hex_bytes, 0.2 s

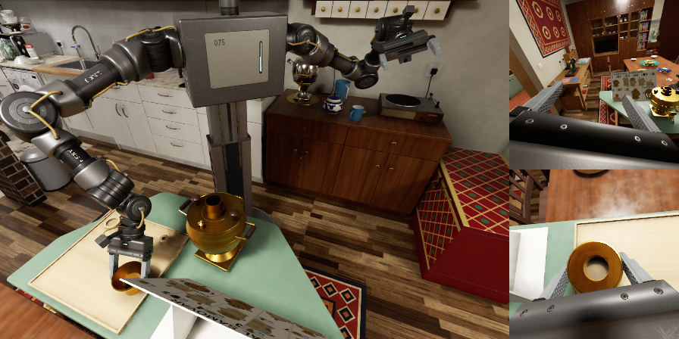R -366 652 356, -11 83 -55, -98 1 20, 86. L 430 157 714, -25 15 -96, -88 37 29, 110. Base. Camera 713, -1 60 80, 100 1 0

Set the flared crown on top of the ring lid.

8B07B26E786F7FE7574EF800800800800800800000800800800
